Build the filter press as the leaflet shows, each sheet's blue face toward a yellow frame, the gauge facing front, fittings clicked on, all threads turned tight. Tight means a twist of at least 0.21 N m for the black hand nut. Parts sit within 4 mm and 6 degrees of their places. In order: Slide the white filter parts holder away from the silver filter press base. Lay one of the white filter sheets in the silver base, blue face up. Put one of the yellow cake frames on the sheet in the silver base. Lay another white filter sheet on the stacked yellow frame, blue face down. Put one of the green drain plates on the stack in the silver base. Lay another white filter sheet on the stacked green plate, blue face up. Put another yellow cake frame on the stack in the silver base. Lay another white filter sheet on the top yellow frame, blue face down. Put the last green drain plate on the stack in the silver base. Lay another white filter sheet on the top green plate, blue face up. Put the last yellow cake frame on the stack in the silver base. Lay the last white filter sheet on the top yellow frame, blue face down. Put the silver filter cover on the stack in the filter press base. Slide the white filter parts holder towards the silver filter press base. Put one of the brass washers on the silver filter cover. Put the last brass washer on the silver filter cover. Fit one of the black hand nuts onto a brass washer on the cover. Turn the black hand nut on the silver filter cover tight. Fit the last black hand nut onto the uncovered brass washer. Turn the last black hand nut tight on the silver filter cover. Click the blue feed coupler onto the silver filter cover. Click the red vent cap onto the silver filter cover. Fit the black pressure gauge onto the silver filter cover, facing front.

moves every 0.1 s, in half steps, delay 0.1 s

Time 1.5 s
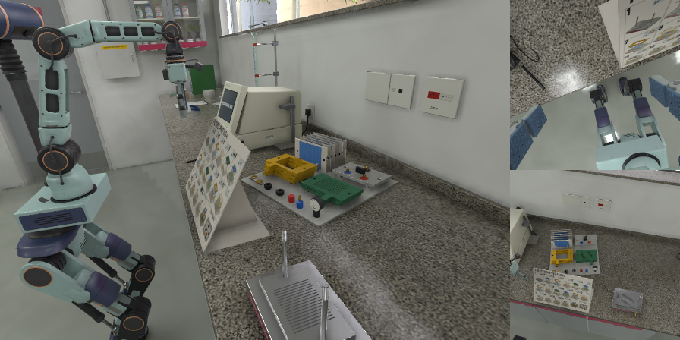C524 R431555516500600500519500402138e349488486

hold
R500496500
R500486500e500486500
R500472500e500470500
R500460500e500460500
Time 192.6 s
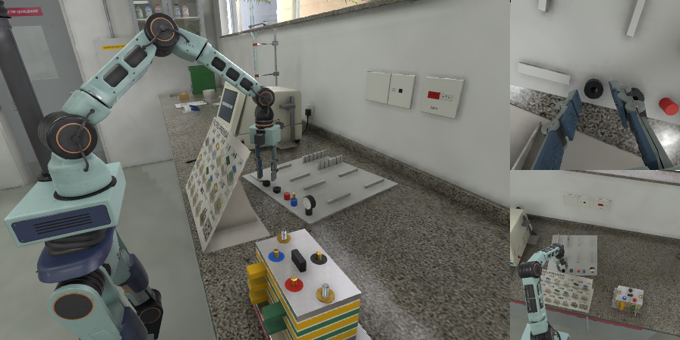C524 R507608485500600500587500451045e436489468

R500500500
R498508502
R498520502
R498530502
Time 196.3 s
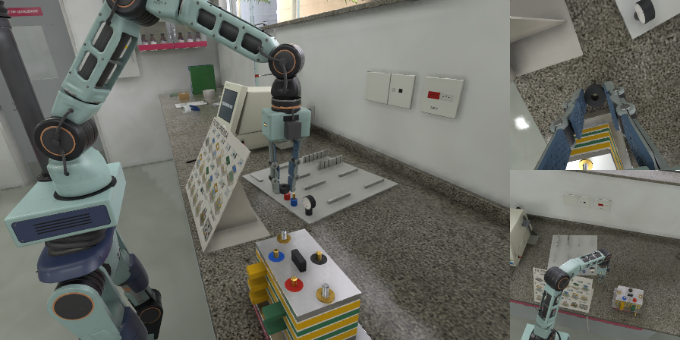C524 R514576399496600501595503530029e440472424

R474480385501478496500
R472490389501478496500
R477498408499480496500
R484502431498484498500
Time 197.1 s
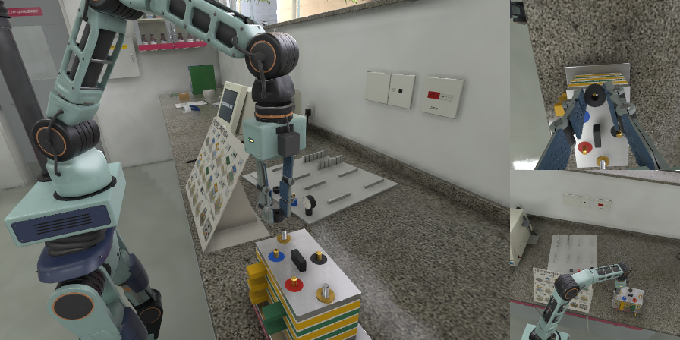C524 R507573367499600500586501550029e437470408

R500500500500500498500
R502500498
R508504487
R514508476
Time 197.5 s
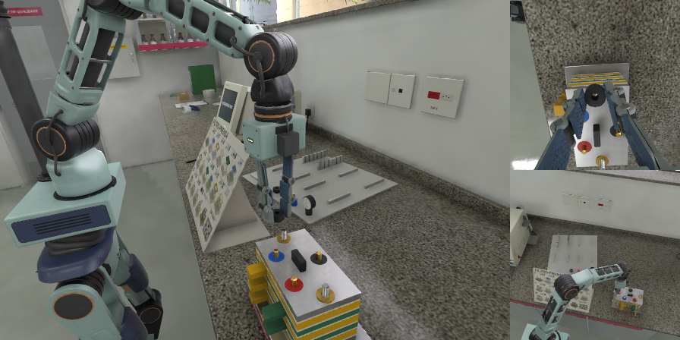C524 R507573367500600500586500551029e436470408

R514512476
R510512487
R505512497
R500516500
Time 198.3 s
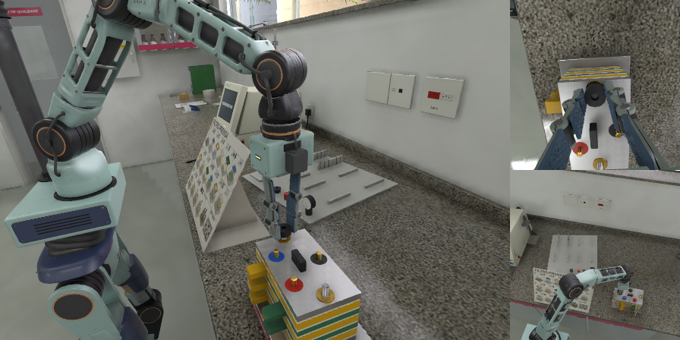C524 R509579362500600500586500551029e441475406

hold
R500500500500548500500
R500500500500596500500
R500502500500612502500
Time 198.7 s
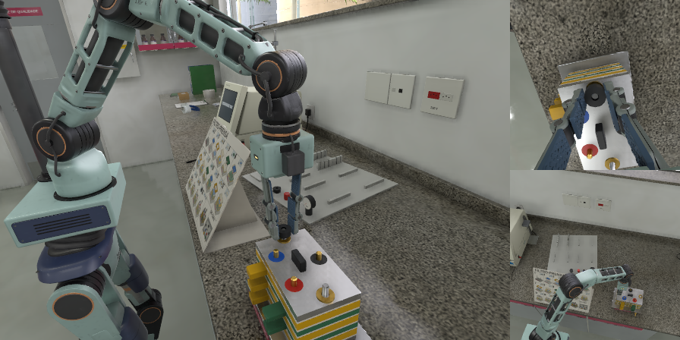C524 R509579362500600500599500516029e442475408

R500502500500612502500
R500502500500614502500e518512531
R500502502500612502500
R500502502500614502500
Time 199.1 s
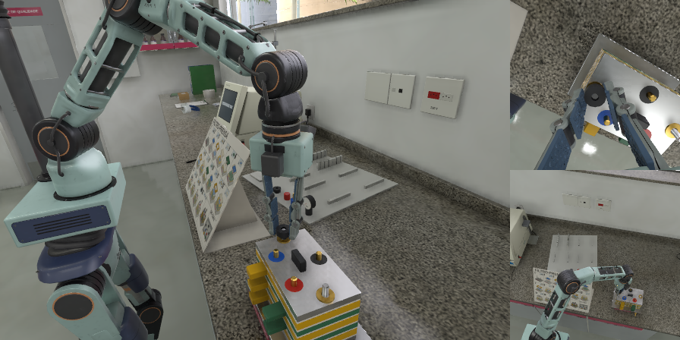C524 R509579362501600500583499445029e445477412

R500502502500614502500
R500502502500614502500e520520529
R500502502500612502500
R500504502499616504500
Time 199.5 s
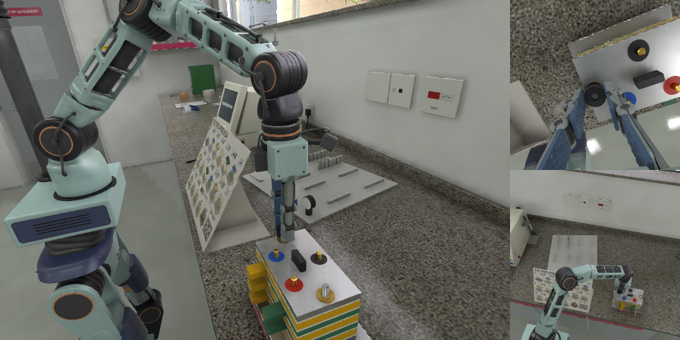C524 R510579362501600500502499400029e449481420

R498504502502616502500e523524526
R497504504500614502500
R497504504500614502500
R497504504500614502500
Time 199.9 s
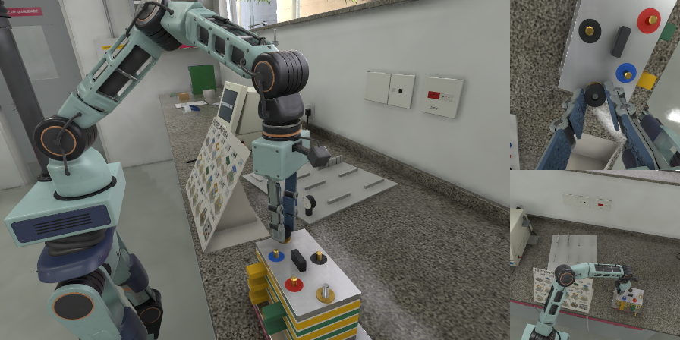C524 R510579362501600500432500427029e452484424

R499504504500614502500e521532525
R499504504502614502500
R499504504500616502500
R499506504499614504500e519532521
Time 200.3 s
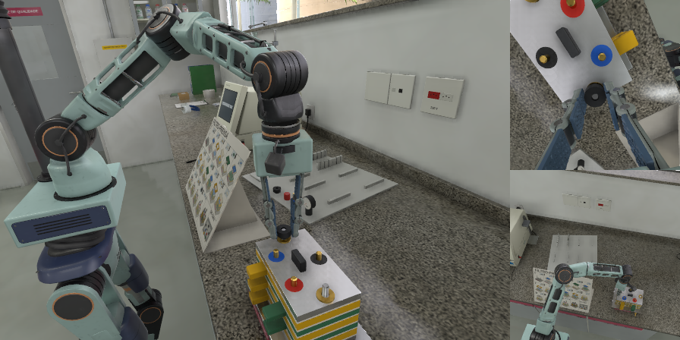C524 R509579362501600499401501516029e456491430

R499506504501614504500
R499506504502614502500e520534517
R499506504501616504500
R499506504501614504500
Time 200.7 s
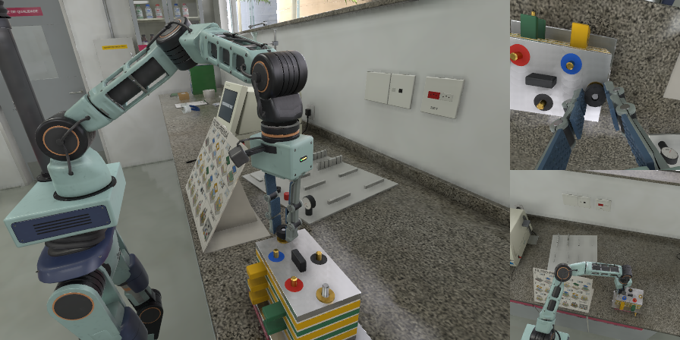C524 R509579362501600499439501579029e459496434

R499506504502614502500e515532510
R499506504502614502500
R499506504502612502500
R499508504502614502500e515534506
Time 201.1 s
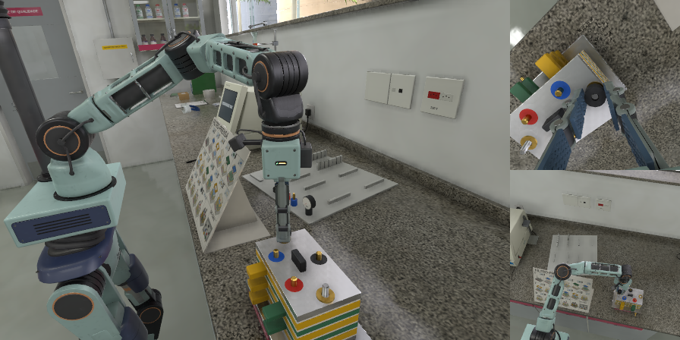C524 R509579362501600499532500595029e462503437

R500508502502606502500e515536506
R500508502502566502500e508520501
R500508502502526502500
R500508502502504502500
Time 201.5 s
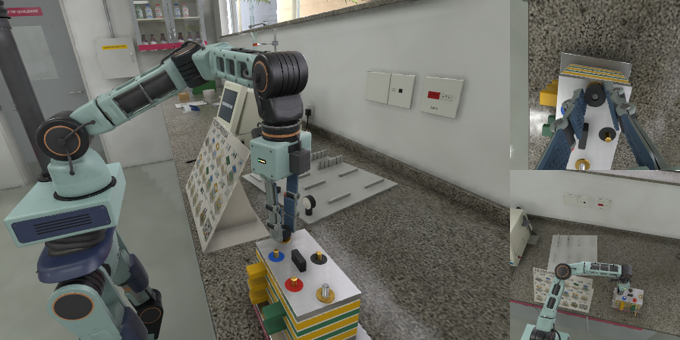C524 R510579362501600499575500567029e464508438

hold
R498506502502498502510
R500504502
R500498500500492502500
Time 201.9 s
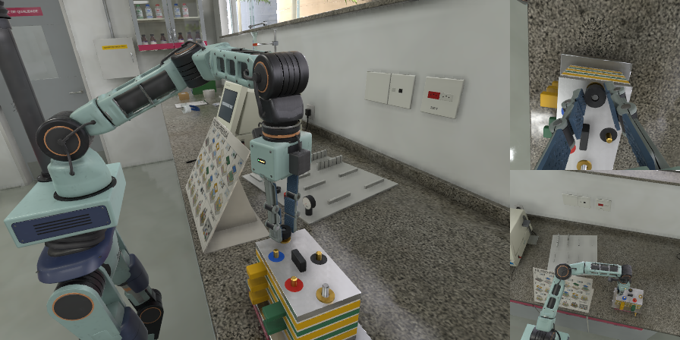C524 R509579363500600500574500567034e464508438

R498494498500452500500
R500498498502410498500
R500500498502392498500e491476491
R500498498500386498500
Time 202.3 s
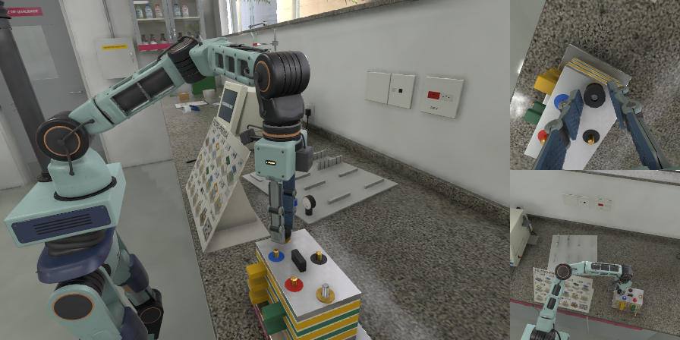C524 R510579362500600500526500596039e462503436

R500500502500388500500
R500500502502390500500e490476488
R502500500502386498500
R500500500502388498500
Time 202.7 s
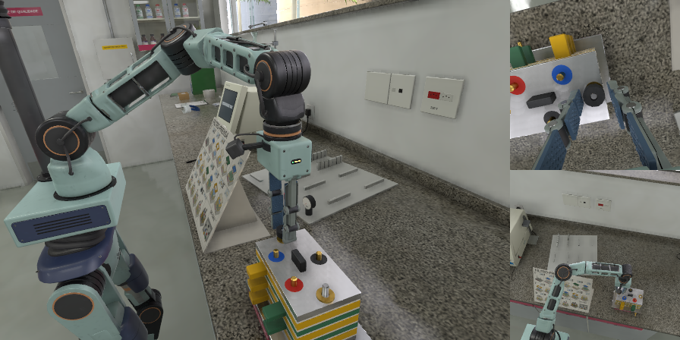C524 R510579362500600500445500584039e460497434

R500498498500388498500e486474486
R500498500500390498500
R500500502502388498500
R500498500502388498500e486476482
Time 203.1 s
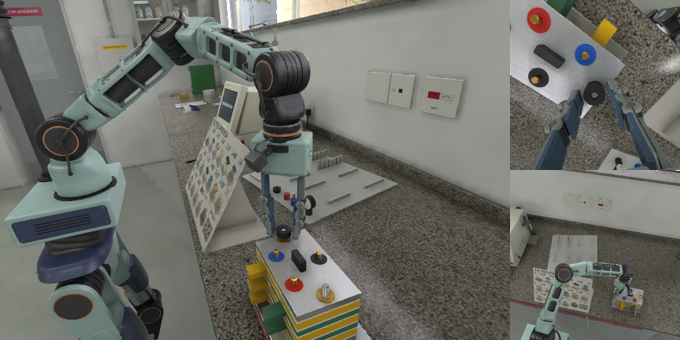C524 R510579362500600500403500523039e457493431

R500498498500390498500
R502500500500388500500
R500500500500388500500
R500498498500388498500e483478477
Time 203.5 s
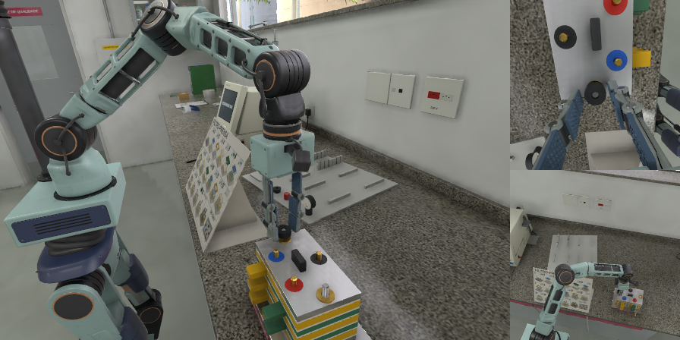C524 R510579362500600500419500442039e454487426

R500498500500390498500
R500500502502390500500
R500500500502390500500
R500500498500390498500e487484478
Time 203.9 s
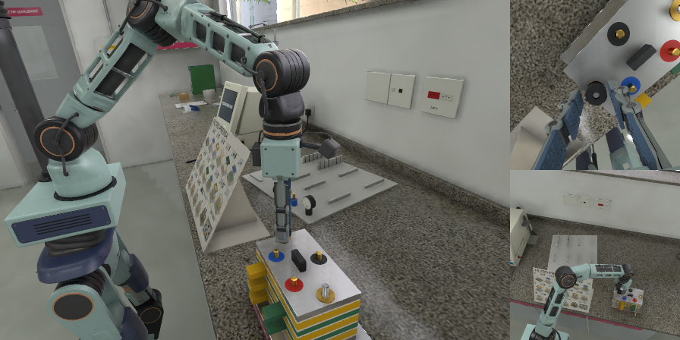C524 R509579362500600500501500400039e449481419

R500498498500390498500
R500498500500388500500
R500500500500390500500
R500500500502390498500
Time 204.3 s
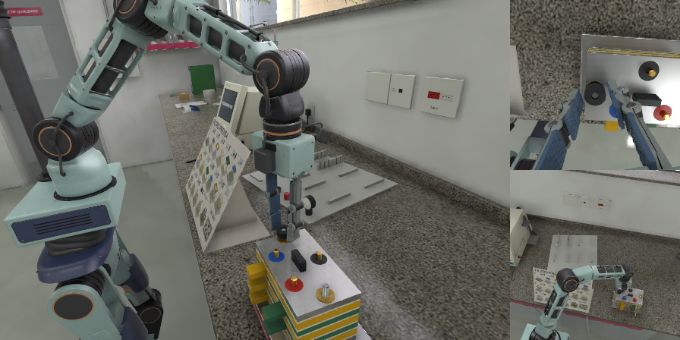C524 R510579362500600500568500427039e447478415

R500500500502388498500e487490476
R500498498500396498481
R500500500500434500500
hold
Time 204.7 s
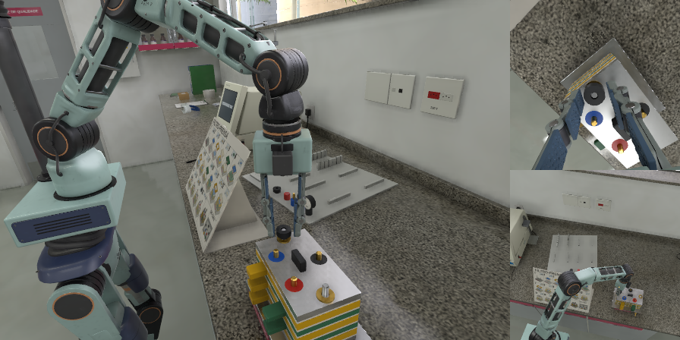C524 R510579362500600500600500496033e444476410

hold
hold
hold
R500500500500508500500
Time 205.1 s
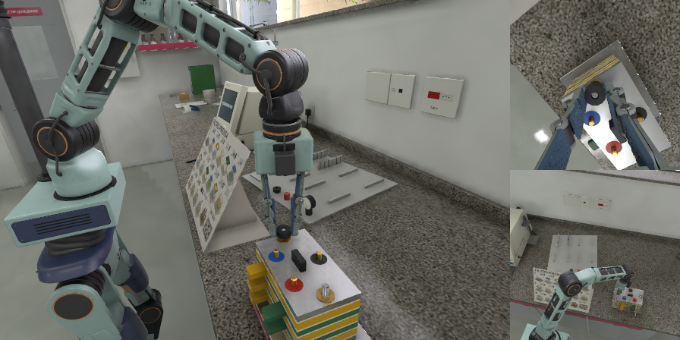C524 R509579362500600500600500500028e443476409

R500500500500548500500
R500500500498590500500
R500500500498606502500e516512529
R500502500500610502500
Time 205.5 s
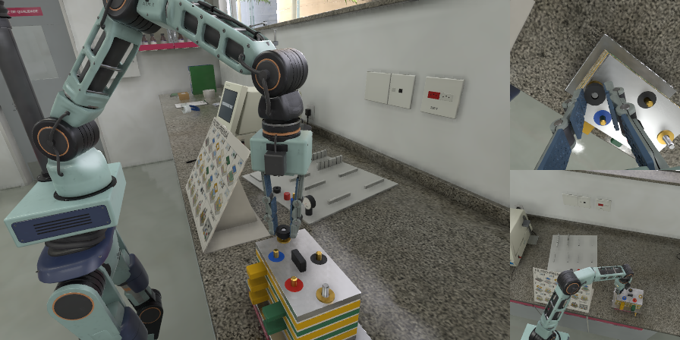C524 R509579362500600500590500456028e444476411

R500502500500610502500
R500502500500612502500e518516529
R500502502500612502500
R500502502500614502500
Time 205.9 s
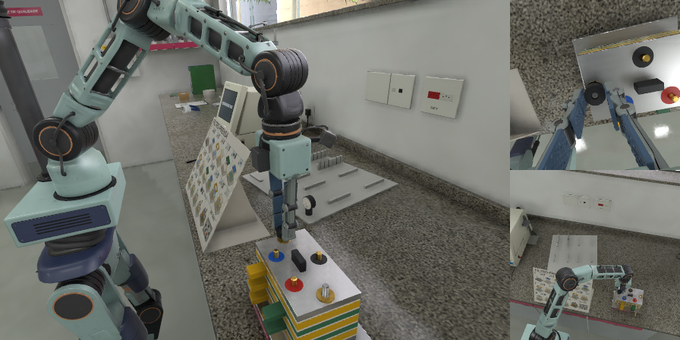C524 R509579362501600500526500403028e447479417

R500502502500610502500
R500502502500612502500e520526529
R500502502500614502500
R500504502499614504500
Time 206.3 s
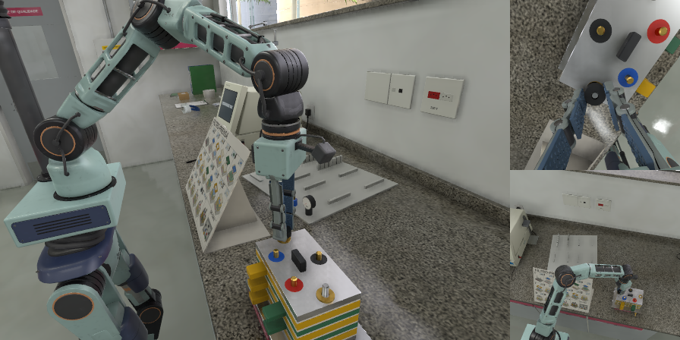C524 R509579362501600500444501417028e451483423

R500504502499610504500
R500504502500612502500e521528525
R500504502497614504500
R500504502497610504500
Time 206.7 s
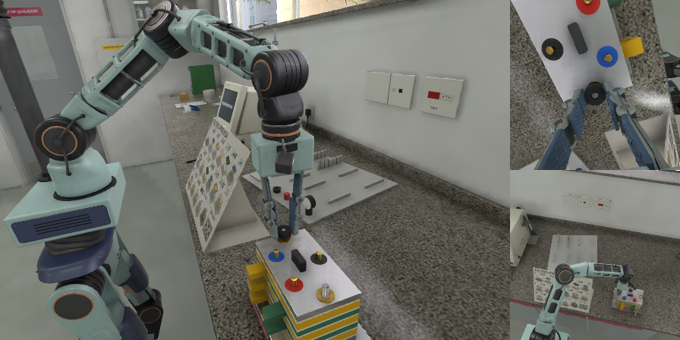C524 R509579362501600500401501488028e455488428

R500504502499610504500
R500504502500614502500e519534519
R500504502500614502500
R500506502499612504500
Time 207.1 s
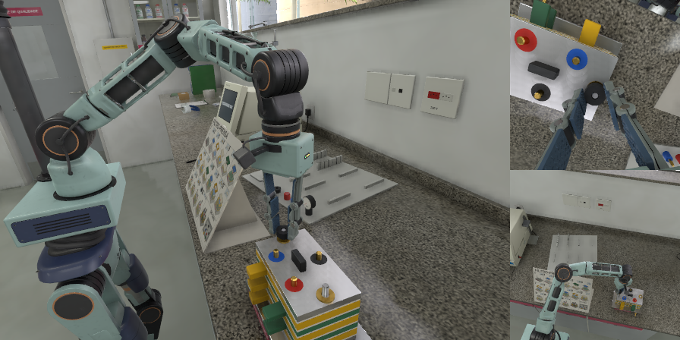C524 R509578362501600500433501574028e459496433

R500506502499612504500e516534512
R500506502500612502500
R500506502500614502500e515532510
R500506502500610502500
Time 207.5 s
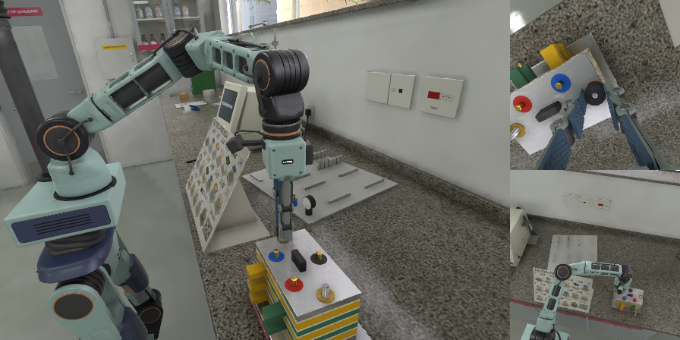C524 R510578362501600500502500600028e461501436

R500506502500610502500e513532508
R500506502500606502500
R500506502500566502500
R500506502500524502500
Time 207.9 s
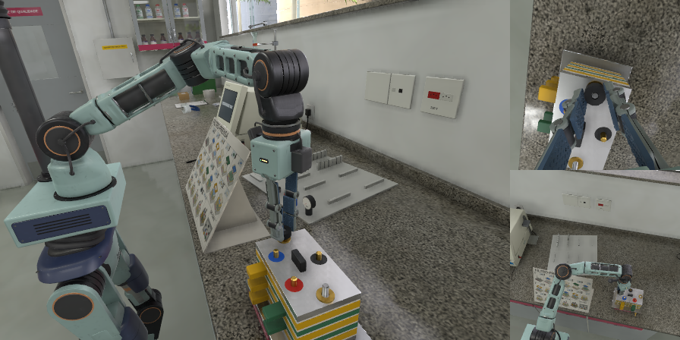C524 R510578362501600500573499568028e463507438

hold
hold
R498506502500498502511
hold
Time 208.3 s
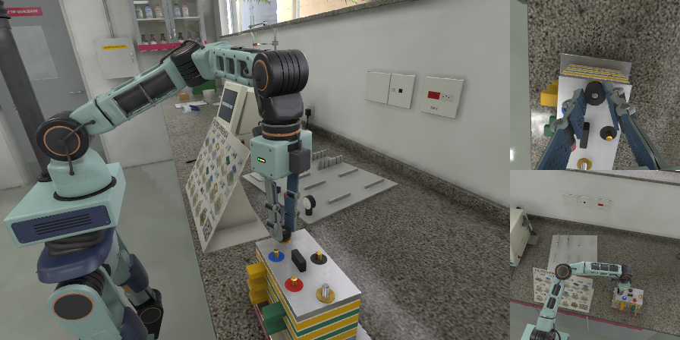C524 R510578362501600500575499566029e464507438

R500504498
hold
R498500498502492500500
R500500500502452500500
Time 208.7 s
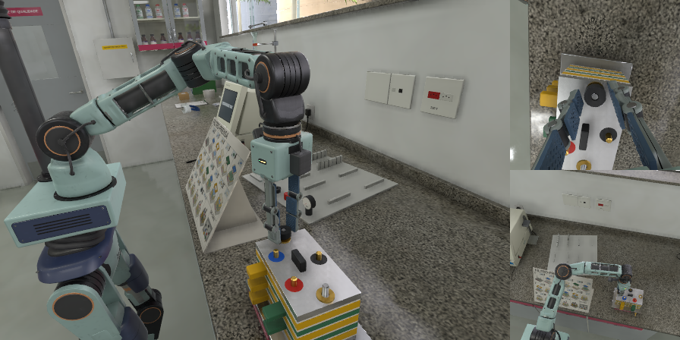C524 R509579362500600500573500569040e464507437

R500498500500410500500e495482495
R500498500500392498500
R502500500502388498500e489476492
R500500500502388498500
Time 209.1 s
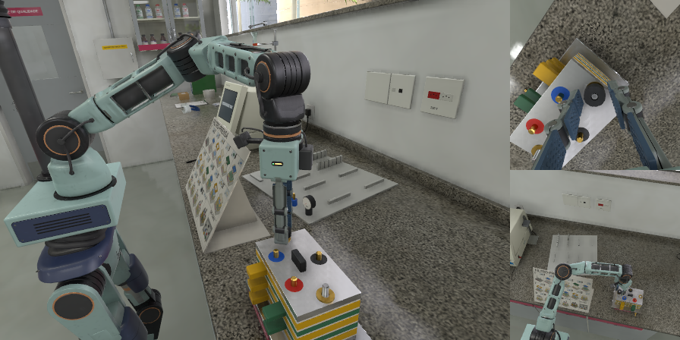C524 R510579362500600500517500599040e462503436

R500500500500386498500
R500498500500388498500e487474490
R500498500502388498500
R500500500502388500500
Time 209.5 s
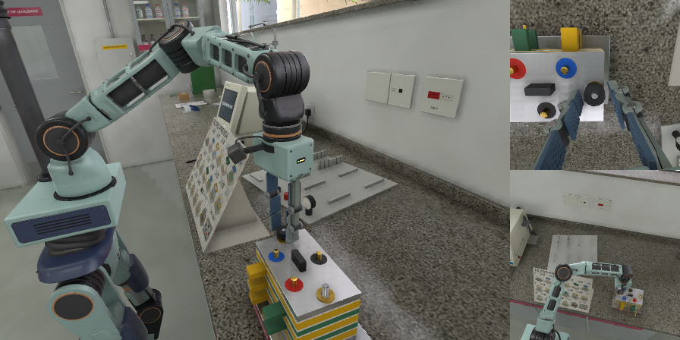C524 R509579362500600500436500577040e460498434

R500500500500388500500e486474486
R502500500500388498500
R500500500502388498500e485474482
R498498500502388498500
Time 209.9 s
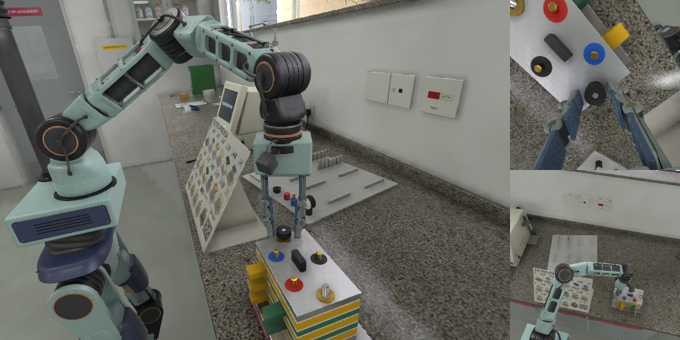C524 R510579362500600500400500492040e456490429

R500498500500388498500
R500498500500386498500e485478482
R500500500500388500500
R500500500500386500500
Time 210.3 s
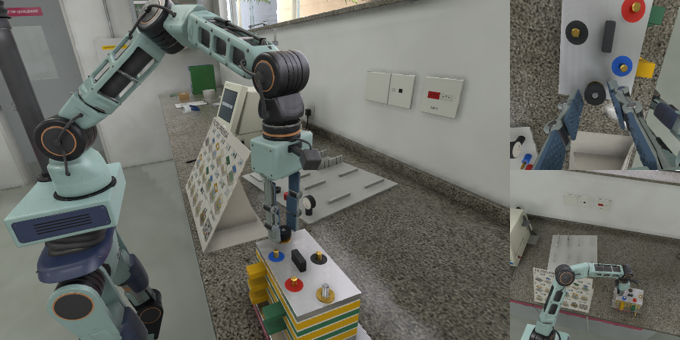C524 R509579362500600500432500426040e453486425

R500498500502388500500
R500498498502388498500e485482476
R502500500500388498500
R500500502500390500500
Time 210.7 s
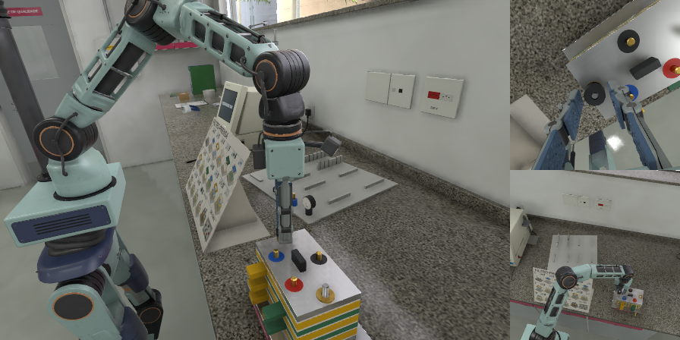C524 R510579362500600500511500401040e449481420

R500498500500390500500
R500500498500388498500
R500500500502388498500e485488476
R500500500502388500500
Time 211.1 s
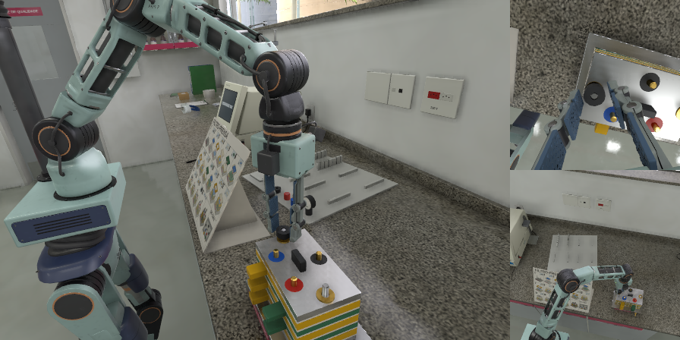C524 R510579362500600500582500443040e446478414

R500498498500394500481
R500498498500436498500
hold
R502500500500498500500
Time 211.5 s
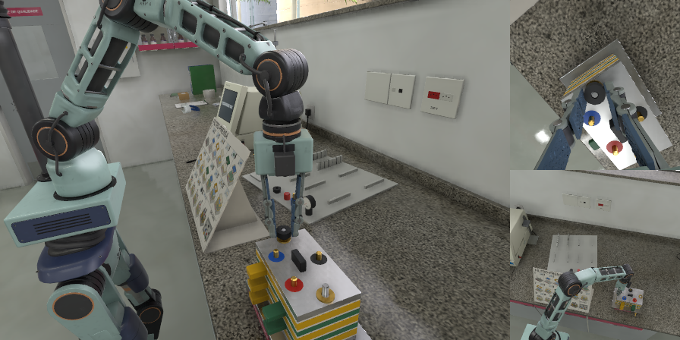C524 R509579362500600500600500501030e443476409

R502500500500500500500
hold
R502500500500508500500
R502502500500548500500
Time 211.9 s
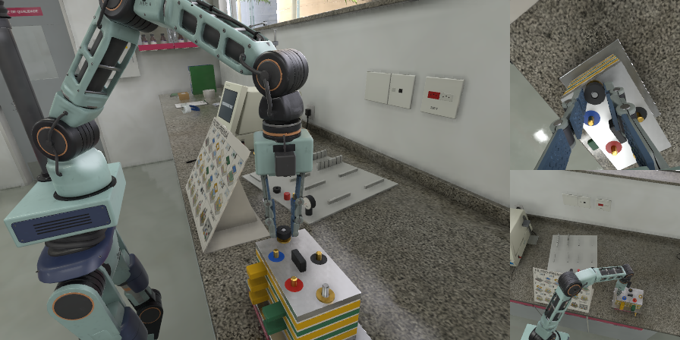C524 R509579362500600500600500500029e443476409

R502502500500590500500e512510526
R502502502498610502500
R502502502498614502500
R502502500500614500500
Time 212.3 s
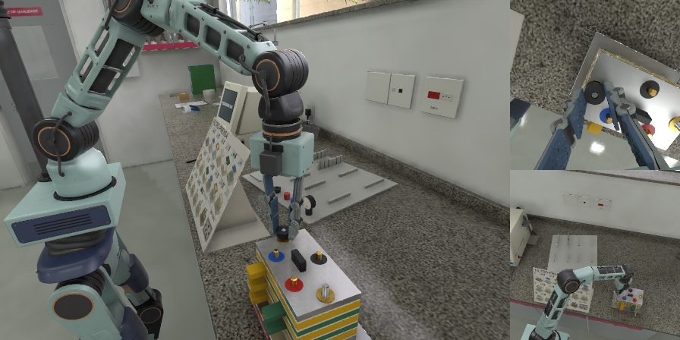C524 R509579362500600500572500430029e446478415

R502502500500612500500
R502502500500612502500e520520529
R502504500500612502500
R502504500500614502500
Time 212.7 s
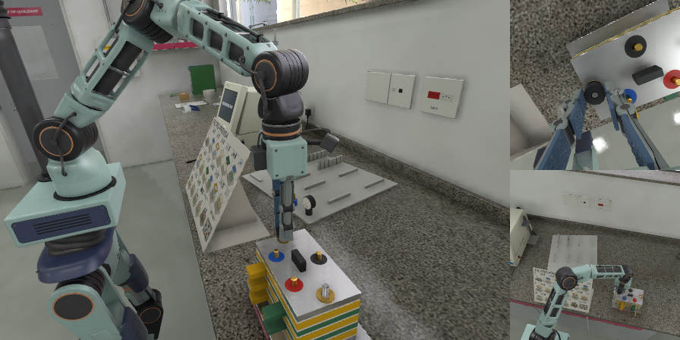C524 R509579362500600500495500400029e450482420

R502504500500614502500e518522529
R502504500498614502500
R502504500498614502500
R502504500498614502500e518528527
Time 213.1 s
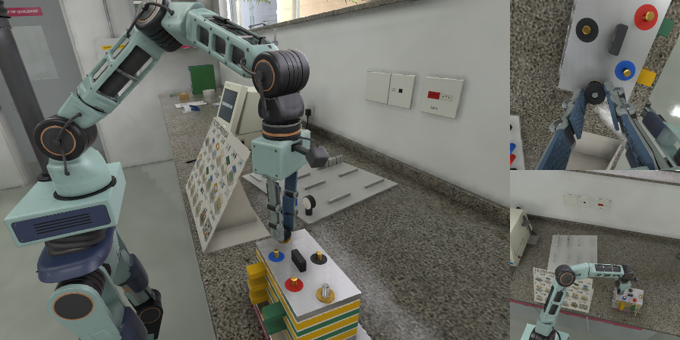C524 R509579362500600500428501430029e452485424

R502504500498614502500
R500504500497616504500
R500506500499614504500e521534523
R500506500499612504500
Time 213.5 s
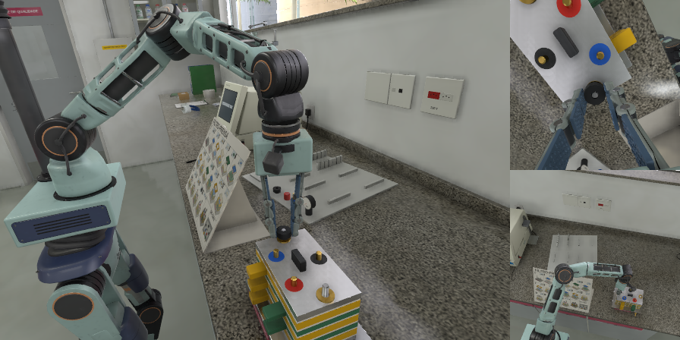C524 R510579362501600500402501519029e456491430

R500506500499612504500
R500506500499616504500e519538519
R498506500499614504500
R498506500499614504500
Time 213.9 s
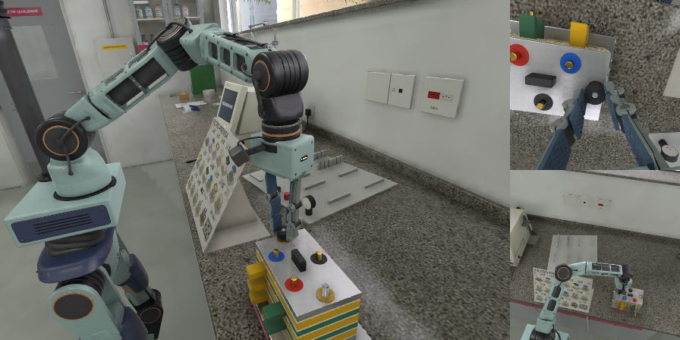C524 R510579362501600500450501587029e460498434

R498506500499612504500e516534512
R498506500499614504500
R498506502499616504500
R498506502500612502500e513532510
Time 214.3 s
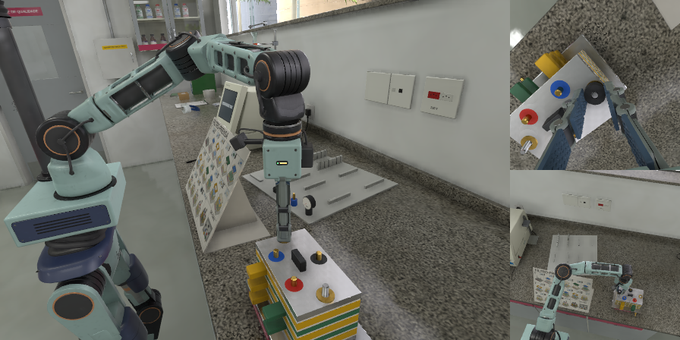C524 R510579362501600500533500594029e462504436

R498508502500604502500
R498508502500568502500
hold
hold
